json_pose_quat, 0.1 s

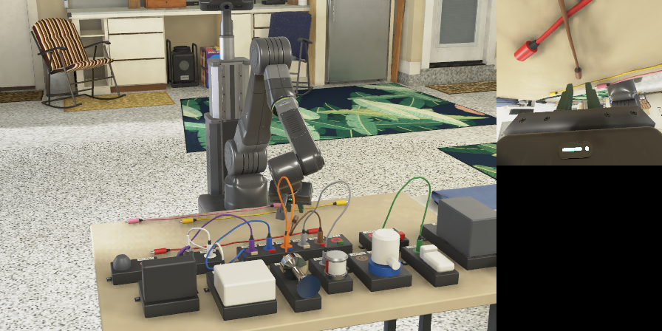R 443 37 44, -62 35 -71, -49 -87 0, 24. Base. Camera 2094 -544 710, -92 25 -30, 27 96 -1
{"arm": {"position": [0.443, 0.037, 0.044], "rotation": [0.098, -0.894, 0.231, 0.371], "gripper": 0.024}, "base": [0.000, 0.000, 0.000]}

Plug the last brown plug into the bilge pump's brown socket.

{"arm": {"position": [0.443, 0.038, 0.040], "rotation": [0.099, -0.894, 0.233, 0.371]}}
